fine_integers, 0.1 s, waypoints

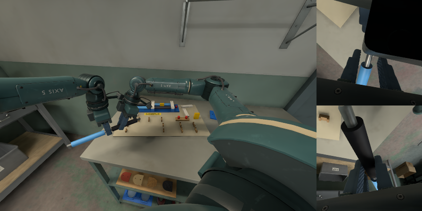R 473 -151 940, 8 51 -86, -99 17 1, 20. L 481 -97 943, 0 1 -100, -99 16 0, 30. Base. Head -40 34. Camera 97 -57 1287, 63 -53 -56, -65 -76 0
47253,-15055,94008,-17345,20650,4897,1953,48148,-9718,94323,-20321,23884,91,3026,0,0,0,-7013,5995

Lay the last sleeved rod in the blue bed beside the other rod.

46984,-15861,94115,-17292,20583,4906,0,48248,-9063,97434,-20375,23836,93,3026,-29,-33,-5,-6850,6043
